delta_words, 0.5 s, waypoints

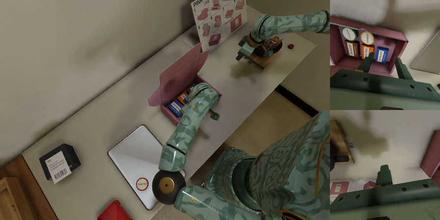R 352 694 573, -12 99 11, -60 2 -80, 0. L 81 701 287, -15 98 16, -74 0 -67, 60. Base. Camera 827, -3 92 39, 100 3 0

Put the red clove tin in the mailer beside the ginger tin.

R right 0 L left 97 down 5 near 123 cw 25 open 11 B500500500
